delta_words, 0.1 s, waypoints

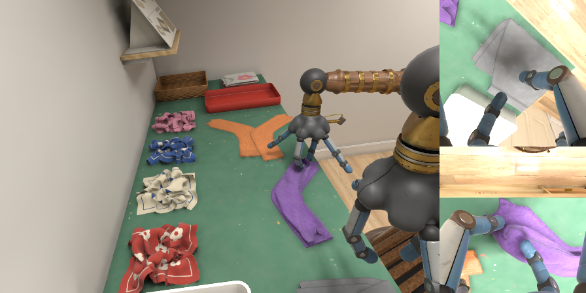R 240 613 848, -5 100 -5, -64 -7 -77, 43, tips 0 -31 179, 146 0 158, 0 31 179, -144 0 160. L 229 415 306, 0 100 0, 100 0 -3, 35, tips 0 28 179, 146 0 157, 0 -27 178, -143 0 160. Base. Camera 644, -5 52 85, 99 10 0

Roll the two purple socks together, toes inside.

R down 6t500500500i500500500m500500500r497500497 L up 1t500501500i500500500m500500500r497500497 B500500500
